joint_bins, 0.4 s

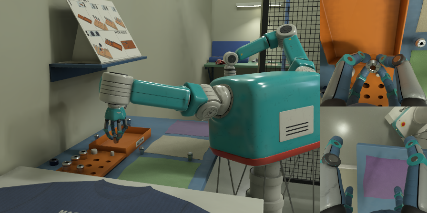R joints 131 62 -119 111 -58 65 146, 434 -213 142, 0 0 -100, 0 100 0, 126, tips 0 -73 123, 72 0 123, 0 72 123, -72 0 123. L joints 39 102 -35 116 -80 78 -66, 382 461 77, 7 -2 -100, -10 -99 1, 19, tips 0 15 123, 17 0 123, 0 -17 123, -17 0 123. Torso joints 315. Base. Camera -801 1007 488, 82 -53 -22, -54 -84 -1

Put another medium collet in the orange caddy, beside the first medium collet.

128 128 128 128 128 128 128 255 128 128 128 128 128 128 128 128 128 128 128 128 101 179 108 121 163 80 74 9 128 128 128 128 128 128 128 128 128 128 128 128 128 128 128 128
